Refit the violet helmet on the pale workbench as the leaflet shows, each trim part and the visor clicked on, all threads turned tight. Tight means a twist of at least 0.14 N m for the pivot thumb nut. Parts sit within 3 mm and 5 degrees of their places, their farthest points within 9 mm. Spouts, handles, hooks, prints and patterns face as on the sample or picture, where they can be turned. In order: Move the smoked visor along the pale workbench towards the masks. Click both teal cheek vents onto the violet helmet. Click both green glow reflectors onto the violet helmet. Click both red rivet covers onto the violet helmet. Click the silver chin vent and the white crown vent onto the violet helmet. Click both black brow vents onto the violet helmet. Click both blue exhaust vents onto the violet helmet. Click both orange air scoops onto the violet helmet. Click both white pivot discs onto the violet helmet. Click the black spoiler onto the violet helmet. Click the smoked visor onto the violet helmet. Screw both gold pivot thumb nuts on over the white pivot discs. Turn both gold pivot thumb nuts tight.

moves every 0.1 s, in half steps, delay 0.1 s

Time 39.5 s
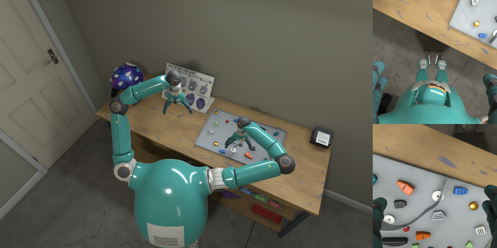C551 R564804447500600501401500511126t500425646i512574647m488574647e601746382 L474735461500600500599500489126t500575645i512426647m488426647e405700442

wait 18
R500500500500498500500e495486497
R500500506502486499500e477436493 L494502506502504499500
R498500515506474500500e473430496 L488502510504508501500
R497498524508460499500e480452502 L481504514504512501500
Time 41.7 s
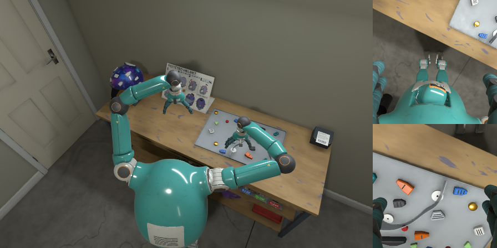C551 R564804447500600501400500506126t500425646i512574647m488574647e599740381 L474736462500600500599500488126t500575645i512426647m488426647e405700442

R496498535511436496500e480464510 L474508523507518502500
R492496549515418493500 L466510532509524503500
R486490557518408490500 L461508535511526503500
R484486555519402486500 L459508536511526503500
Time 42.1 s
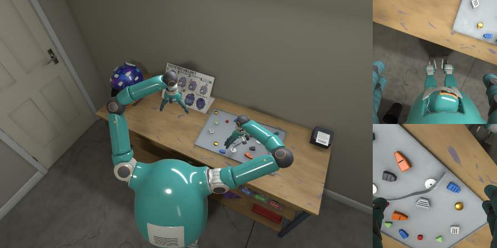C551 R563803455501600510407505462126t500425646i512574647m488574647e594730383 L468737467499600506597502475126t500575645i512426647m488426647e400702443

R481484554517402480500 L459512536512528505500
R481480552515402474500 L461512535512528505500
R480476550514404470500 L459512536512528505500
R480470548513406469500 L459510536511528507500e465510501
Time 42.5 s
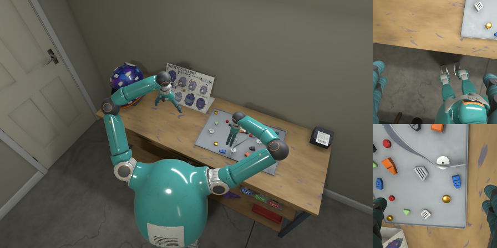C551 R559800467504597523459522412126t500425646i512574647m488574647e588723389 L459739475499599515589508455126t500575645i512426647m488426647e392705445

R480466548512406465500e486490521 L459510536511526507500e466510498
R483462545512408458500e487492519 L461510535511526507500
R487460540511412455500e485488513 L459512536511526509500
R489450539510414451500e482482508 L461508535511526509500
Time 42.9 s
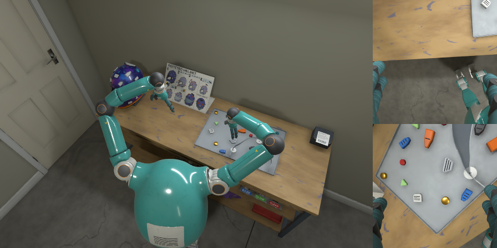C551 R555793478510593536533531411126t500425646i512574647m488574647e584720394 L450742483498597523577516439126t500575645i512426647m488426647e384708445

R494448533506418446500e483484505 L459512536511526509500
R499444530505422442500e485484500 L459512536511526509500
R505436528504424438500 L459510536511526509500
R509434522503430436500 L462510533512526511500
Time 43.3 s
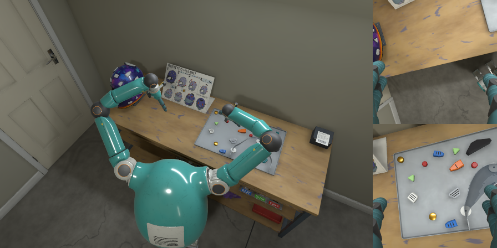C551 R553781486519585549587509451126t500425646i512574647m488574647e580716395 L441744491497595532562527427126t500575645i512426647m488426647e377711445

R516436516502438439500 L463510530510524512500
R516442512500450446500 L469508527507520510500
R517456507499464456500 L478506522506514506500
R511470503499476471500 L486504515504508505500
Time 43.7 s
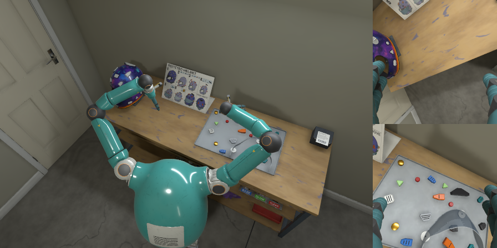C551 R556768490529574560595471491126t500425646i512574647m488574647e579713392 L434746498496592539547536420126t500575645i512426647m488426647e371714445

R506486500500490485500 L494502506503504501500
R503496501499498496500
L499500498500500500500
hold
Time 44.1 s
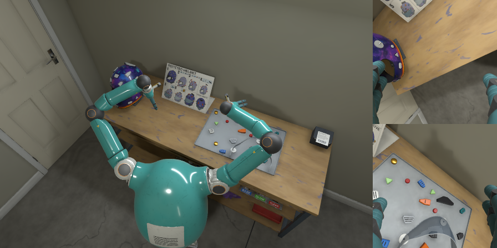C551 R558762491533569564588453505126t500425646i512574647m488574647e579713391 L431746500496591542542539418126t500575645i512426647m488426647e369715444

hold
B501503498
B504507494
B506512491
